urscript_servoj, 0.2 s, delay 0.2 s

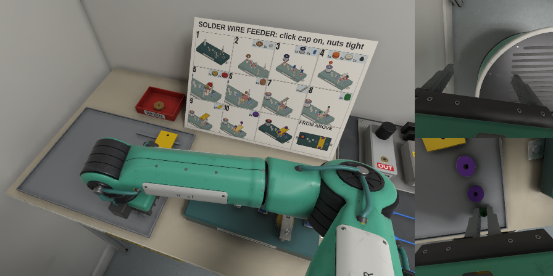R joints 70 16 -91 111 -111 91 -79, 423 29 879, 0 0 -100, -10 -99 0, 13. L joints -32 8 -10 86 0 -43 1, 185 247 432, 16 -1 -99, -20 -98 -2, 110. Torso joints 666. Camera 262 -185 1434, 58 16 -80, 22 -97 -3
servoj([1.2156, 0.2824, -1.5886, 1.9420, -1.9337, 1.5824, -1.3799]) # right
rq_move(226) # right
servoj([-0.5618, 0.1453, -0.1739, 1.4927, 0.0034, -0.7583, 0.0220]) # left
rq_move(0) # left
set_torso([0.666])

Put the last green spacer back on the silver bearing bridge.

servoj([1.3000, 0.2924, -1.5080, 1.9990, -1.8170, 1.6583, -1.3528]) # right
rq_move(255) # right
